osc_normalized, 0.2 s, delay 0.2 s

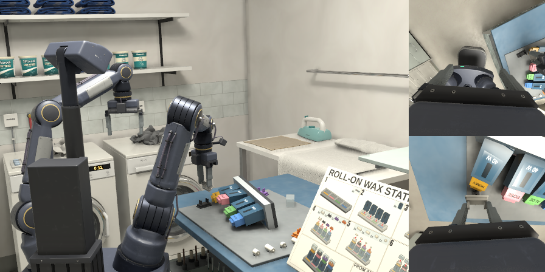R 368 -348 106, -1 -1 -100, -78 -62 1, 43. L 375 -55 310, 0 0 -100, 0 -100 0, 110. Base. Camera -1295 -469 622, 98 7 -20, 6 -100 -4

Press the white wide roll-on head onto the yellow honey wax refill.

[-0.007, 0.009, -0.071, 0.000, 0.000, 0.000, 0.40, -0.007, 0.005, 0.003, 0.000, 0.000, 0.000, -1.00, -0.001, -0.001, -0.002]
